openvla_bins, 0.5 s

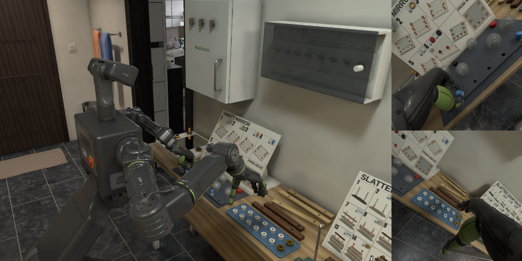R 165 223 1091, -1 92 38, 84 -20 51, 96, tips 15 -12 123, 21 106 124, 4 106 125, -13 107 122, -28 104 102. L -45 198 1600, -1 92 38, -92 14 -36, 10, tips 15 -29 124, 15 -64 126, 6 -44 74, -10 -40 66, -21 -39 59. Base. Camera 831, 0 -92 -38

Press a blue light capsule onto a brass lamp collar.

128 128 128 128 128 128 255 128 128 128 128 128 128 128 128 128 128 128 128 128 128 128 128 128 128 128 128 128 0 128 122 128 129 136 128 128 128 128 128 128 128 128 128 128 128 128 128
